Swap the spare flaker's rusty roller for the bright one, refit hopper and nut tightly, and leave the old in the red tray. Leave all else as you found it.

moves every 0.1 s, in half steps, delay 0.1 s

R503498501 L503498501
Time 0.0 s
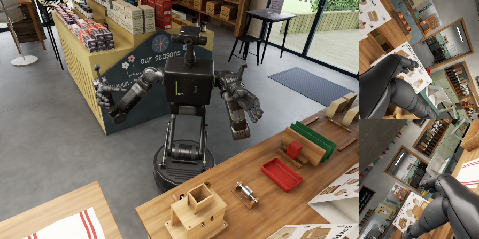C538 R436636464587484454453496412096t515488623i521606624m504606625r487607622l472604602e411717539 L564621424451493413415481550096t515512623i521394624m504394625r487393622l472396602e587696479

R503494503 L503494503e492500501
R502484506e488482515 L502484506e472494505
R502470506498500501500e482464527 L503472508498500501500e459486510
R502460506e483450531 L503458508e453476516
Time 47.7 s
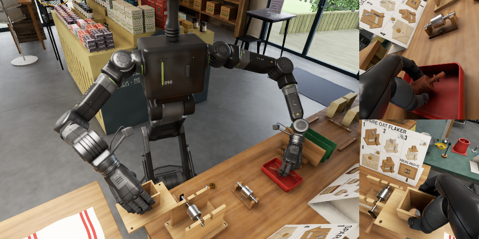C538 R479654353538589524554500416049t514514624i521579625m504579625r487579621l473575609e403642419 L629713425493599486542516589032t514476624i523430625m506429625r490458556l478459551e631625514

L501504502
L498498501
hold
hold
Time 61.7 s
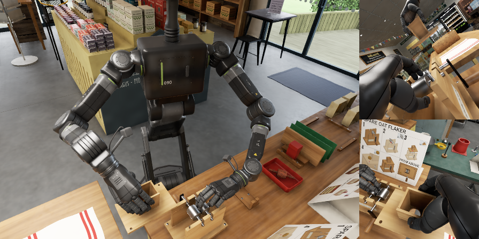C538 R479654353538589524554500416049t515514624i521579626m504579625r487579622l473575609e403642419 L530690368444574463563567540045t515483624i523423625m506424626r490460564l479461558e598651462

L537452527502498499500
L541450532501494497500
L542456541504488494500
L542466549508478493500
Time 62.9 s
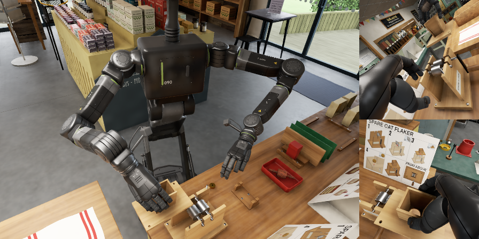C538 R494656356538589524554500416049t515514624i521579626m504579625r487579622l473575609e410644416 L552675392474587459544549575045t515483624i523423625m506424626r490460566l479461560e626611478

R571504516 L493526530519466493500e484476465
R572506517 L489530529517466494500e485500469
R569506516 L490530531518466496500e486514473
R567506517 L490528531518466496500e483518470
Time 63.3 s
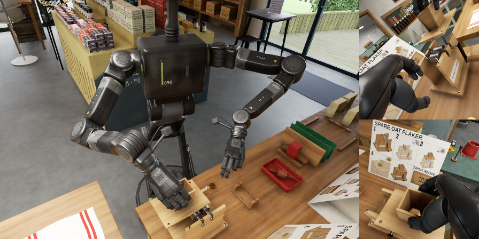C538 R508658358538589524554500416049t515514624i521579626m504579625r487579622l473575609e419646413 L552681398486593465526538589045t515483624i523423625m506424626r490460566l479461560e624605473

R561510517499500498500 L491528529518466496500
R550512516 L489526529518466496500
R535518515 L489528529518466496500
R524520515 L488528527517466494500
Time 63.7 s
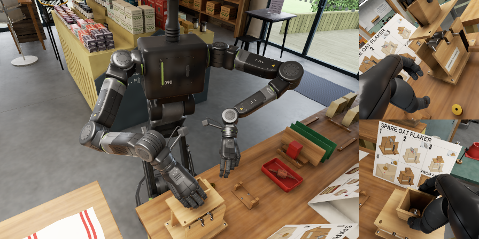C538 R520660361538589524554500416049t515514624i521579626m504579625r487579622l473575609e427648411 L551687404495597475505526597045t515483624i523423625m506424626r490460566l479461560e620609467

R517518511 L489532523518466496500
R510512509 L488538519516468499500e459526455
R506506506 L487544511515468501500
L487550505515466501500
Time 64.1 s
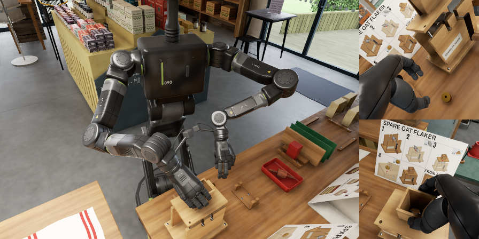C538 R523664363538589524554500416049t515514624i521579626m504579625r487579622l473575609e430650412 L549694409502599486483514597045t515483624i523423625m506424626r490460566l479461560e613614459

L485552501516466503500
R499496503 L484552501515468506500
L485544501512472504500e467534480
L490532501510480503500e473524484
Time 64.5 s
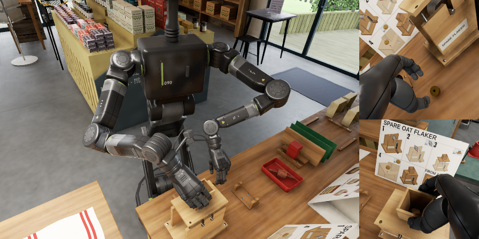C538 R523664363538589524554500416049t515514624i521579626m504579625r487579622l473575609e430650412 L546705409501600497461503592045t515483624i523423625m506424626r490460566l479461560e605622452

L494518500504488501500e484514491
L499508503e495508498
hold
hold
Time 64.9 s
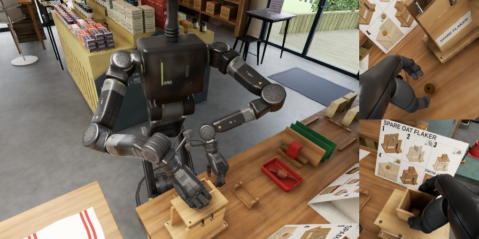C538 R523664363538589524554500416049t515514624i521579626m504579625r487579622l473575609e430650412 L545709409501600500454500589045t515483624i523423625m506424626r490460566l479461560e602626450

hold
hold
hold
L500498500
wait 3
R499500503 L499502503t500499500m500501500
R498502501 L499508503t501492499i500504500m500504499r500500499l500500499
R498506501 L501518502t500498500i500502500m500503500r500500501l501500500
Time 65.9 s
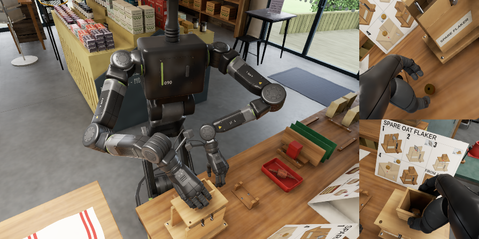C538 R523664363539589524554500416049t515514624i521579626m504579625r487579622l473575609e430650412 L545709409501600500454500589045t515483624i523423625m506424626r490460566l479461560e602626450

R498506501501500497500 L501524502501500502500t500494499i500503500m500503499r500501500
R499508503 L501528502t501486497i500507499m500508498r500500498l500499498
R499508503500500500500 L501526502t500501500i500501500m501500500r501500500l500499500
R501510502 L501522502m500498501r500500501l500500501
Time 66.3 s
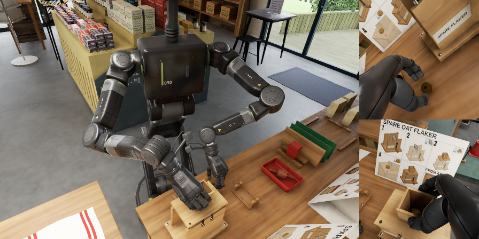C538 R523666363539588525554500416049t515514624i521579626m504579625r487579622l473575609e429651413 L545713409500600500454500589032t515475623i523427625m506428624r490460566l479461559e601629451

R501512502 L501518502l500500501e493508498
R501512502 L499514503e495504498
R499510503 L499508503
R499508503
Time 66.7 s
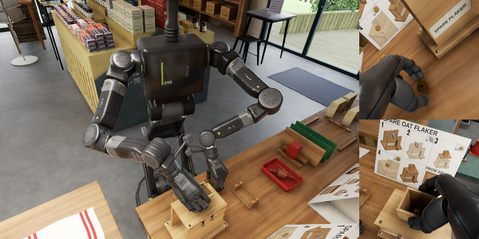C538 R523669363539589525554500416049t515514624i521579626m504579625r487579622l473575609e429652414 L545718409500600500454500589038t515479624i523427625m506427625r490460566l479461559e600631451

R499506503
R501504502
hold
hold
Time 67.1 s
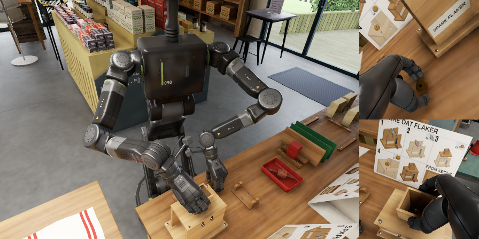C538 R523671363539589525554500416049t515514624i521579626m504579625r487579622l473575609e429653414 L545718409500600500454500589038t515480624i523427625m506427625r490460566l479460559e600631451

Rt500511499i500493499m501497500r500499500 L500500500t500495500i500505500m500506500
Rt499500500i500499500m500499500r500500501 Lt500489500i500511500m500511500
Rt500499500i500501500m500501500r500501500l500501500 Lt500488500i500512500m500512500
Rt500499500i500502500m500502500r500502500l500502500 Lt500498500i500501500m500501500r500500499
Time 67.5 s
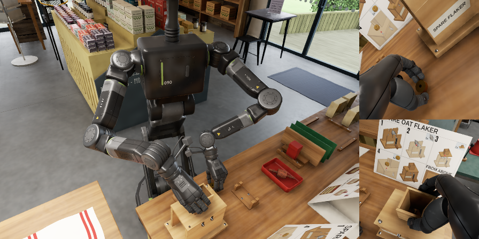C538 R523671363539589524554500416051t514513625i521579626m504579626r487579622l473575609e429653414 L545719409500600500454500589025t515473624i524434625m506434626r490460566l479460559e600632451

Rt500499500i500502500m500503500r500503499l500503500 Lt501495498i500501499m500502498r500499498l500500499
Rt500498500i500503500m500503500r500504500l500504500 Lt501490497i499502498m500504497r500500497l501500497
Rt500492500i500508500m500508500r500508500l500513500 Li499505499r500500497
Rt500494500i500507500m500506500l501510500 Lm500505498r500500497
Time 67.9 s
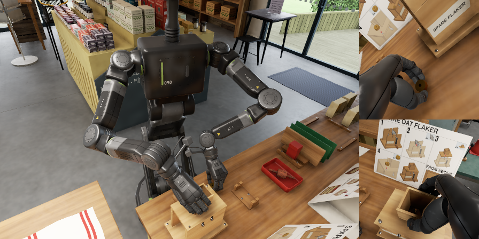C538 R523671363539589525554500416056t514511625i521582626m504582626r487583622l472579609e429653414 L545719409500600500454500589021t516471624i523435625m506435625r490460564l479460558e600632451

Ri500504500l501507500 Lr500500497l500500498
Rl500503499 Lt500491498i500505499m500506499r500500497l500500498
R498494501 L499494503r500500497l500500498
R493486498 L499488503r500500497l500499498
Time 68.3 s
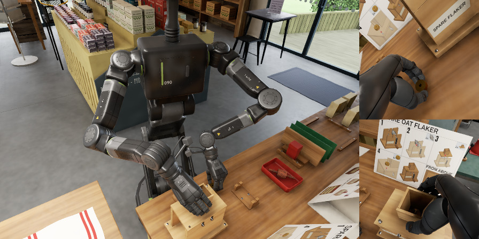C538 R523671363539589525554500416067t514505625i521588626m504588626r487588622l473589609e429653414 L545719409500600500454500589020t516470624i524435625m506435625r490460561l479460555e600632451

R487470494 L501476502
R480454490 L500464500500496500500m500505498r500499498l500499498
R473446488 L499450496500488500500
R461446486e484480491 L496442495500478500500e493476486
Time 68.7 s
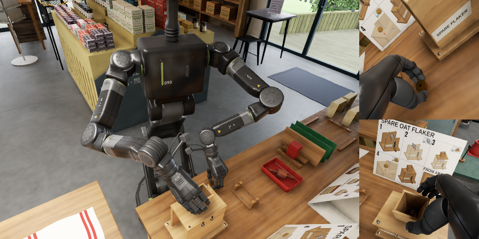C538 R520665361539589524554499416067t514505624i521588626m504588626r487588622l472590609e428651413 L545713409500600500452500588020t516471624i524436625m506436626r490460558l478459553e601630451

R444456486 L495434491500470500500r500499499l500499498e487476481
R420466483 L494430489500464500500e482476479
R400478482 L494428489500462500500
R392484482 L492428490500462500500r499499499
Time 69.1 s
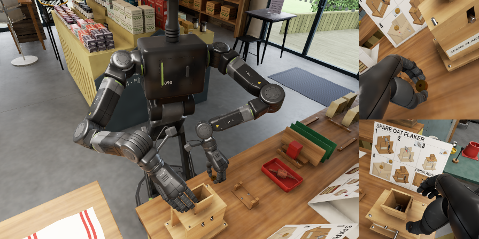C538 R508657358539589524554499416067t514505624i521588626m504588626r487588622l472590609e422647412 L544701407499600500435500576020t516471624i524436625m506436625r490459557l478458551e599625448

R390488483501500502500 L492428490500462500500
R395488486 L496428489499462498500e475472477
R411490487 L494430483499462498500e466452469
R435490491 L488436472502464499500e453436463
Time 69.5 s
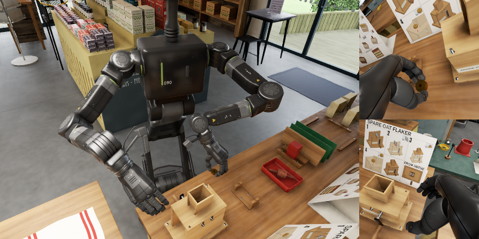C538 R486655354538589524554500416067t514505624i521588626m504588626r487588622l472590609e408643416 L543687404500600499417500556020t516471624i524436625m506436625r490458556l478458551e595621444

R463494496 L478440455500462500500e444438462
L470446438500462500500e433468464
R499498503 L468456433500464500500e430494469
L469470437500468500500e429504474
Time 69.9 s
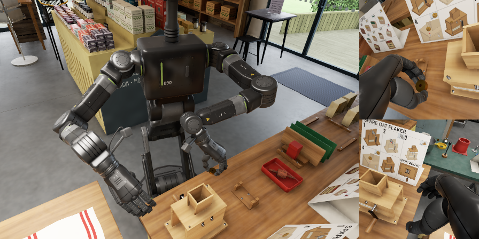C538 R479654353538589525554500416067t514505625i521588626m504588626r487588622l472590609e403642419 L537675394500600500405500533020t516471624i524436625m506436625r490458556l478458551e584611437

L476490449500474500500
L482506462500482500500
L490516476500488500500
L494516487500492500500
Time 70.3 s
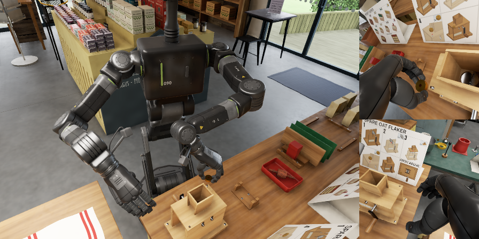C538 R479654353538589525554500416067t514505624i521588626m504588626r487588622l472590609e403642418 L533675384500600501401500517020t516471624i524436625m506436625r490458556l478458551e572612433

L498508494
hold
L501500502
hold
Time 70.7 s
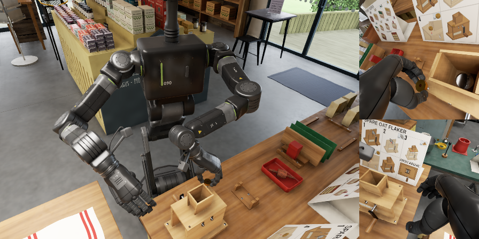C538 R479654353538589525554500416067t514505624i521588626m504588626r487588622l472590609e403642418 L532676382500600501401500514020t516471624i524436625m506436625r490458556l478458551e568614432

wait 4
L503496503
hold
hold
L501498504
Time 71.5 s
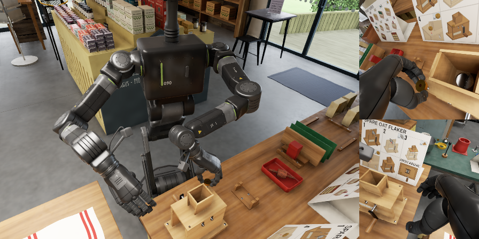C538 R479654353538589525554500416067t514505624i521588626m504588626r487588622l472590609e403642418 L532676382500600501401500514020t516471624i524436625m506436625r490458556l478458551e569614432

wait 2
L501502504497500499500
L501506504
L501508504
L503506501
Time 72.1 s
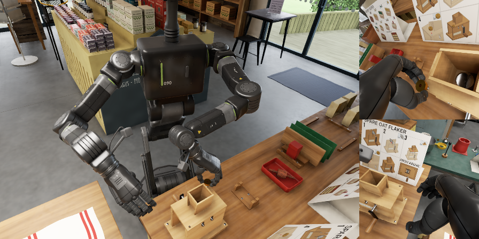C538 R479654353538589525554500416067t514505624i521588626m504588626r487588622l472590609e403642418 L532677383501600500401501514020t516471624i524436625m506436625r490458556l478458551e569615432

L503506501
L501506502
L501506504
L501504504
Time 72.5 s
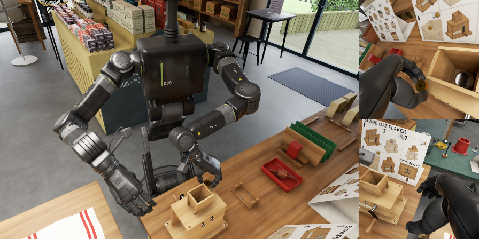C538 R479654353538589525554500416067t514505624i521588626m504588626r487588622l472590609e403642418 L532679383501600500401501514020t516471624i524436625m506436625r490458556l478458551e568616432

L501504504
L501504502
L501502502499508498500
L501498504499518498500
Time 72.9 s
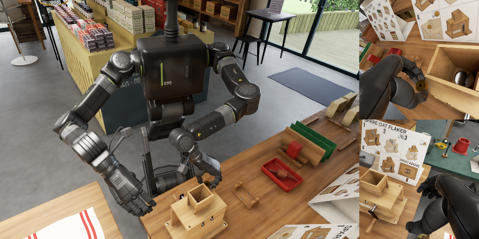C538 R479654353538589525554500416067t514505624i521588626m504588626r487588622l472590609e403642418 L532681383501600500401501514020t516471624i524436625m506436625r490458556l478458551e568617433

L501498504500524500500
L501498504500522500500
L501498502500514500500
hold
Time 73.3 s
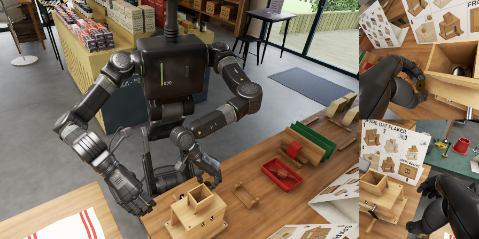C538 R479654353538589525554500416067t514505624i521588626m504588626r487588622l472590609e403642418 L532681383501600500404501527020t516470624i524436625m506436625r490458556l478458551e571616433

Lt498491498r500499499
hold
hold
Lt500496499i499502499m500503499
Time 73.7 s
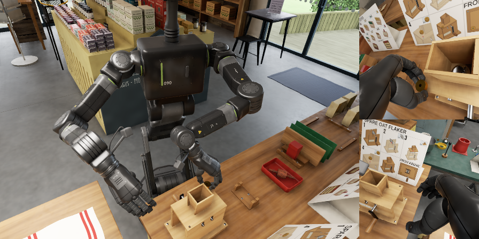C538 R479654353538589525554500416067t514505624i521588626m504588626r487588622l472590609e403642418 L532681383502600500404502530020t515470624i524436625m506436625r490457556l478458550e571615433

Lt501500500i500499500m500501500r500501500
Lt501501500m500499500
Lt500502500i500498500m500498500
Lt500502500i500498500m500498500
Lt500503500i500497500m500497500
Li500497500m500497500
Lr500501502l500501501
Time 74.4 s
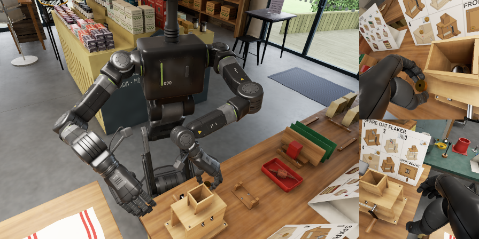C538 R479654353538589525554500416067t514505624i521588626m504588626r487588622l472590609e403642418 L532681383502600500404502530028t516474624i524431625m506431626r490458556l478458550e571615433

Lt500501500r500501506l501503503
Lt500501500r500501505l500501504
L509498501l501501503
L521498499499500496500r500500502l501500506
L533498503r500500502
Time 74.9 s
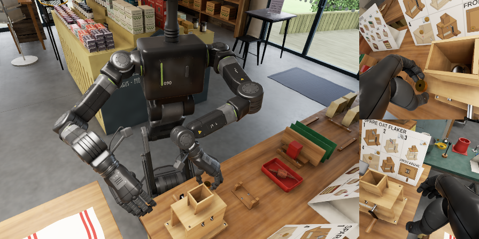C538 R479654353538589525554500416067t514505625i521588626m504588626r487588622l472590609e403642418 L533681382502600500404502530030t515475624i524430625m506430626r490459561l478460554e572615433

L540498518r500500502e536492511
L518500534t499495500r500500502e523494507
L466500543t498491499r500500502e482504496
L438500524t499491499r500500502e451510487
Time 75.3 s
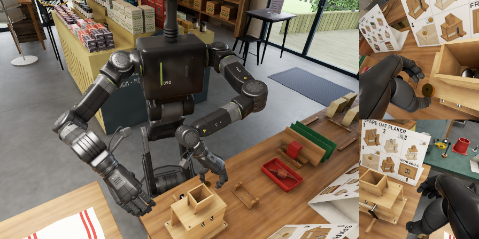C538 R479654353538589525554500416067t514505624i521588626m504588626r487588622l472590609e403642419 L537681386503600499405503529034t515479625i524430625m506430626r490459564l479461559e575615434

L453498487t500498499e451502487
L477498457e461508492
L473496448498502501500t500502500i500508499e455514492
L495498455i500510499e476516498
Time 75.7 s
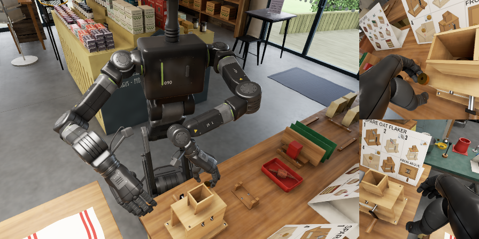C538 R479655353538589525554500416067t514505624i521588626m504588626r487588622l472590609e403642419 L530681385504600499404504529034t515475624i524423626m506429626r490459565l479460559e568616433

L543500466m501509497e523496505
L567498492i500501500m500510497e552488509
L544496523i500498500m500503499e546492510
L517496543m500500501e533500510
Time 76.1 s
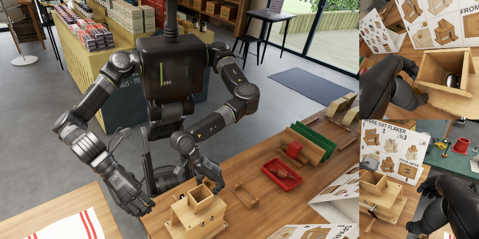C538 R478655353538589525554500416067t514505624i521588626m504588626r487588622l472590609e403642419 L534681377504600499405504530030t515476624i524432625m507431625r490459565l479460559e570616433

L525498546m500498501e538502512
L509500545t491494499e524504509
L465500546t491489499e481500494
L438500524t496490499e450494485
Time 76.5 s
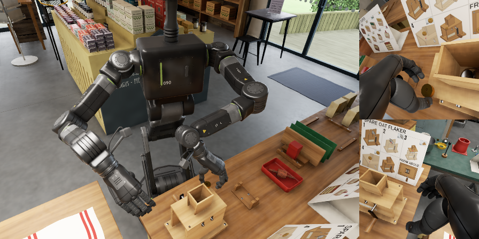C538 R479654353538589525554500416067t514505624i521588626m504588626r487588622l472590609e403642419 L537681385503600498405504530038t516483625i524430625m506430625r490459565l479460559e577616435

L457498485t501498500r500500501
L479496457t502501500
L473498448i501507499e456518494
L493498456i500509499
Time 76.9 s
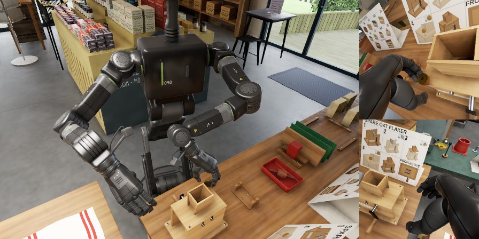C538 R479654353538589525554500416067t514505624i521588626m504588626r487588622l472590609e403642418 L530681385504600499404504529034t514475624i524423626m506429626r490459566l479460559e568616433

L543498466t501501500m501508498e523498505
L566498490i500501500m500510497e549488508
L544498523i500499500m500503499e546492510
L517498543
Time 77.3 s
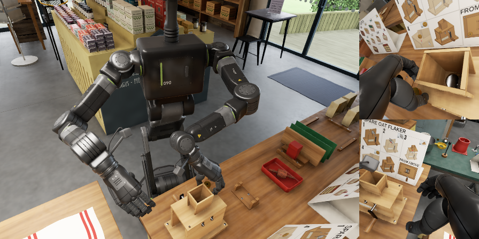C538 R478655353538589525554500416067t514505624i521588626m504588626r487588622l472590609e403642419 L535681377504600499405504530030t515476624i524432625m507430625r490459566l479460559e570616433

L525498546t495498500m500499501
L510498547t491495500
L465500546t490489499e482506496
L440500523t495490498e450496485
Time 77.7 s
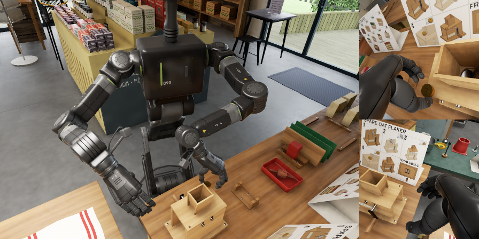C538 R479654353538589525554500416067t514505624i521588626m504588626r487588622l472590609e403642419 L537681385503600498405504530038t516483625i524431625m507431625r490459566l479460559e577616435

L455500486t500498499
L477498457t502501500
L473496446t503502501e453518493
L494498453i500509499e476514498
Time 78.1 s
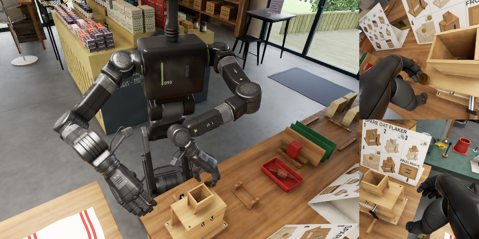C538 R480654353538589525554500416067t514505624i521588626m504588626r487588622l472590609e403642419 L530681384504600499404504528035t514475624i524425626m506427626r490459566l479460559e566617432

L543500466e523498505
L567498492i500501500m500509497e552488509
L542496524i500499500m500502499e546496511
L517496543e533500510
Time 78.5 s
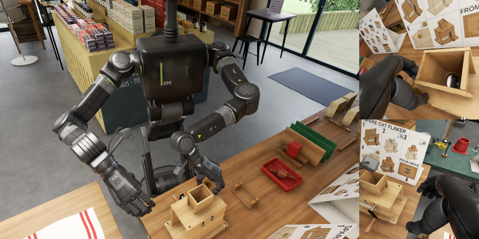C538 R478655353538589525554500416067t514505624i521588626m504588626r487588622l472590609e403642419 L535681377504600499405504530030t515476625i524432625m506430625r490459566l479460559e570616433

L525500546t495498499e538502512
L509500545t491495499m500499501e523498507
L465500546t490489498e481500494
L439498525t495489498e450498485
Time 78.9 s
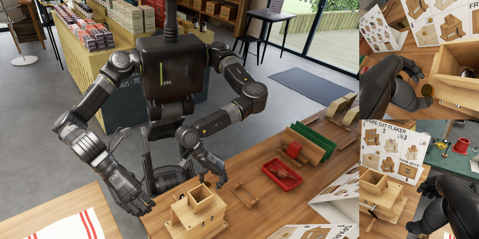C538 R479654353538589525554500416067t514505624i521588626m504588626r487588622l472590609e403642419 L537681385503600498405504530038t516483625i524431625m506431625r490459566l479460559e577616435

L455496486t500498500e449496486
L479498457t502501501i500502500e459502491
L473498446t503502501i501507500e453516493
L493500456i500509499
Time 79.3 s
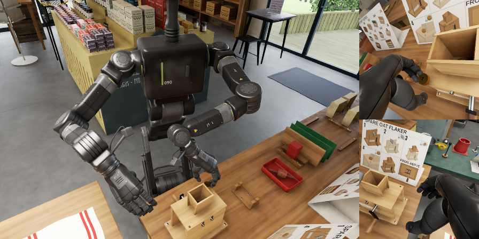C538 R480654353538589525554500416067t514505624i521588626m504588626r487588622l472590609e403642418 L530681385504600499404504529034t513475624i523423626m506429626r490459566l479460559e568616433

L543500466m501508498
L566498490i500501500m500510497e549488508
L546496522i500499500m500503499
L517498543i500498500m499500500
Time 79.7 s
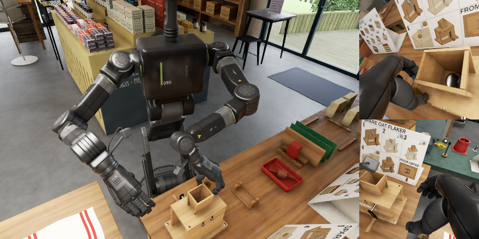C538 R478655353538589525554500416067t514505624i521588626m504588626r487588622l472590609e403642419 L535681377504600499405504529030t515476625i524432625m507431625r490459566l479460559e570617433

L523498549t495498499
L510500547t490495499m500499500
L466500548t489490498
L440500523t495490498
